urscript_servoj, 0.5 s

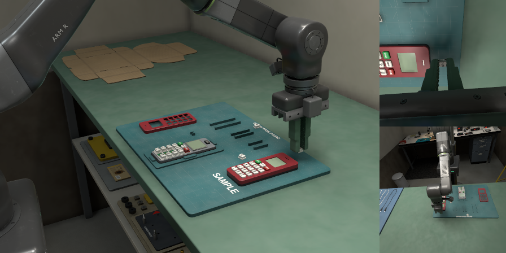R joints -8 61 59 0 60 -91, 703 20 44, 0 0 -100, 99 16 0, 12. Torso joints 455. Base. Camera 197 -777 507, 29 87 -40, 94 -35 -6
servoj([-0.1313, 1.0571, 1.0293, 0.0026, 1.0531, -1.5964])
rq_move(228)
set_torso([0.455])
set_base([0.000, 0.000, 0.0000])

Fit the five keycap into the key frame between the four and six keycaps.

servoj([-0.2545, 0.8983, 1.3652, 0.0016, 0.8774, -2.0658])
rq_move(234)
